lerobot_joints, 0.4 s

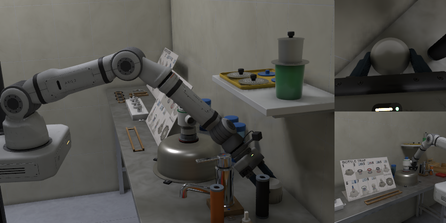R joints 10 68 66 -78 16 93, 863 -198 845, 60 -38 -71, -53 -85 1, 75. Torso joints 546. Base. Camera 541 -1383 1450, 1 96 -28, 100 -2 -5
{"j1.pos": 9.6, "j2.pos": 68.0, "j3.pos": 65.7, "j4.pos": -77.7, "j5.pos": 16.4, "j6.pos": 93.3, "grip.pos": 68, "t1.pos": 546.3, "forward.pos": 0.0, "left.pos": 0.0, "turn_left.pos": 0.0}

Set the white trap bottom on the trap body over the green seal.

{"j1.pos": 8.9, "j2.pos": 58.8, "j3.pos": 77.4, "j4.pos": -86.1, "j5.pos": 16.6, "j6.pos": 102.6, "grip.pos": 57, "t1.pos": 546.3, "forward.pos": -0.2, "left.pos": 0.0, "turn_left.pos": 0.0}
